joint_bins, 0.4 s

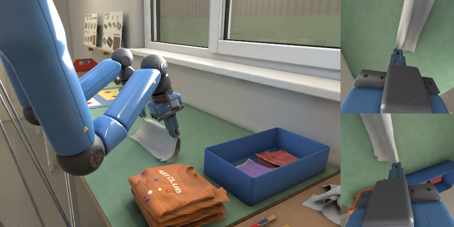R joints -27 8 115 -9 -107 -66, 483 -46 878, 31 -1 -95, 95 0 31, 2. L joints -6 3 122 -2 -107 -85, 485 182 878, 31 0 -95, -95 0 -31, 2. Torso joints 638. Base. Camera 38 -713 1209, 52 80 -32, 84 -54 0

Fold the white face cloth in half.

137 143 97 137 132 126 2 130 144 97 130 129 127 2 128 128 128 128
